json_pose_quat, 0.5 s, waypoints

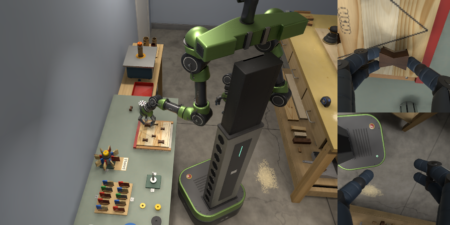R 198 -95 143, 19 19 -96, 98 -3 19, 62, tips 0 -41 146, 12 38 146, -12 38 146. L 342 410 66, -1 -2 -100, 49 87 -2, 37, tips 0 27 145, 12 -27 147, -12 -27 147. Base. Camera -903 843 1575, 62 -30 -73, -42 -91 1
{"right": {"position": [0.198, -0.095, 0.143], "rotation": [0.001, -0.703, -0.697, -0.138], "gripper": 0.062, "thumb": [0.000, -0.041, 0.146], "index": [0.012, 0.038, 0.146], "middle": [-0.012, 0.038, 0.146]}, "left": {"position": [0.342, 0.410, 0.066], "rotation": [0.004, -0.254, -0.967, 0.010], "gripper": 0.037, "thumb": [0.000, 0.027, 0.145], "index": [0.012, -0.027, 0.147], "middle": [-0.012, -0.027, 0.147]}, "base": [0.000, 0.000, 0.000]}

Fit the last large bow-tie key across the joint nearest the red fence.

{"right": {"position": [0.198, -0.094, 0.144], "gripper": 0.061, "thumb": [0.000, -0.040, 0.145]}, "left": {"position": [0.343, 0.408, 0.065], "rotation": [0.002, -0.254, -0.967, 0.012], "gripper": 0.023, "thumb": [0.000, 0.016, 0.142], "index": [0.012, -0.019, 0.145], "middle": [-0.012, -0.019, 0.145]}, "base": [0.000, 0.000, -0.001]}
